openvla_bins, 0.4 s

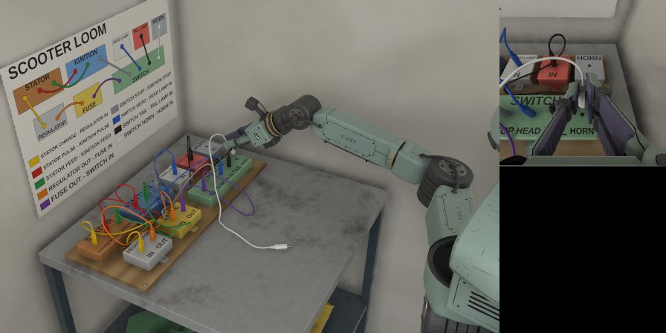R -48 -63 1547, -71 26 65, 48 -49 72, 10. Base. Camera 892, -1 -83 -56

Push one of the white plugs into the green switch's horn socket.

132 136 131 128 128 128 0 128 128 128
